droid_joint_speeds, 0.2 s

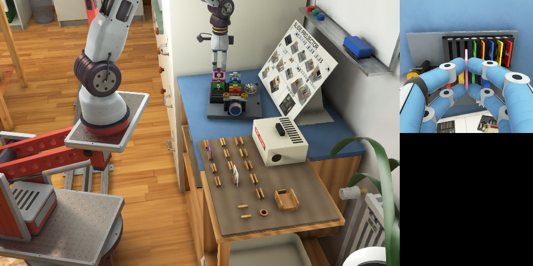R joints -43 25 112 0 43 -53, 644 342 163, 0 0 -100, -11 99 0, 0, tips 19 -7 146, 18 8 146, -18 8 147, -18 -7 146. Torso joints 412. Base. Camera 821 -1081 924, -14 78 -61, 99 17 -1

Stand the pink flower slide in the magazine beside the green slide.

[0.00, 0.22, 0.09, 0.00, -0.31, 0.00, 1.00, 0.000, 0.000, 0.000, 0.000, 0.000, 0.000, 0.000, 0.000, 0.000, 0.000, 0.000, 0.000, 0.000, 0.000, 0.000, 0.00]
